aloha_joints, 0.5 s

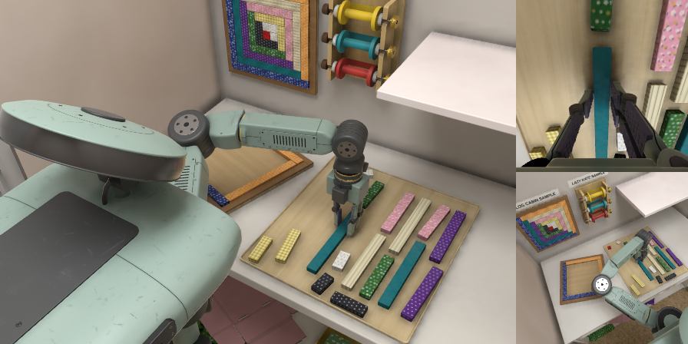R joints -40 108 80 112 70 92 -73, 642 -146 32, 0 0 -100, -1 -100 0, 28. Torso joints 495. Base. Camera -198 -526 939, 62 47 -63, 56 -82 -6
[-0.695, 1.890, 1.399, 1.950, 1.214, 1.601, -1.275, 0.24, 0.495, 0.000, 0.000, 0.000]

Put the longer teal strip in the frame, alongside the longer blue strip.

[-0.695, 1.890, 1.399, 1.951, 1.215, 1.600, -1.275, 0.12, 0.495, 0.000, 0.000, 0.000]
